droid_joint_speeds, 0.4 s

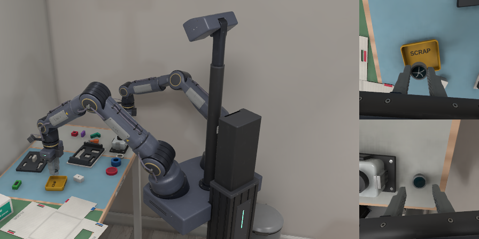R joints -15 69 3 47 -24 71 -25, 634 -38 55, 0 0 -100, 77 -64 0, 47. L joints 26 30 -5 86 -18 55 14, 456 465 88, 0 0 -100, 58 -82 0, 29. Torso joints 489. Base. Camera -995 1023 1089, 67 -59 -45, -65 -76 3

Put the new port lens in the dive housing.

[0.02, 0.11, -0.01, -0.04, -0.01, -0.08, 0.00, 0.57, 0.02, 0.16, -0.02, 0.01, -0.01, -0.17, 0.03, 0.83, 0.000, 0.000, 0.000, 0.000]
